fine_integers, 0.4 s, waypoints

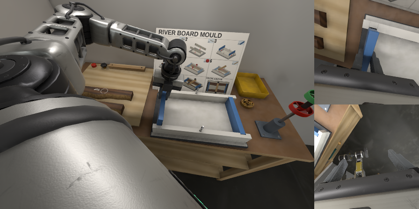R 371 -281 261, 0 0 -100, 0 -100 0, 110. L 363 288 91, -9 12 -99, 61 -78 -15, 19. Base. Head 45 52. Camera 93 53 487, 43 44 -79, 71 -70 0
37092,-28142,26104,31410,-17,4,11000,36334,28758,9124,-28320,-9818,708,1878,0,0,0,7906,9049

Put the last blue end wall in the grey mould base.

37081,-28143,26111,31411,-17,6,11000,36537,28686,8866,-28821,-10007,511,0,-1,-3,-4,7902,9048
